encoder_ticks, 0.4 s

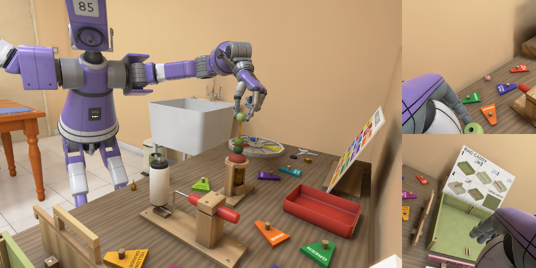R joints 27 122 29 106 109 -67 31, 486 -317 1144, 0 0 -100, 100 0 0, 96, tips 15 -12 123, 21 106 124, 4 106 125, -13 107 122. L joints 137 53 -94 73 94 -58 32, 676 293 1018, 4 -31 -95, -100 -10 -1, 14, tips 15 -26 125, 15 -66 126, 7 -44 69, -10 -41 61. Torso joints 335. Base. Camera 1154 -179 1144, -79 54 -27, 55 83 5
2360,3442,2373,3253,3290,1285,2405,96,15,-12,123,21,106,124,4,106,125,-13,107,122,3608,2653,974,2873,3116,1382,2407,14,15,-26,125,15,-66,126,7,-44,69,-10,-41,61,335,0,0,2048

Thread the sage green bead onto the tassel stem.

2359,3441,2372,3255,3288,1287,2406,96,15,-12,123,21,106,124,4,106,125,-13,107,122,3567,2669,947,2900,3107,1448,2419,0,15,-31,124,16,-61,125,7,-43,69,-10,-41,62,336,0,0,2048
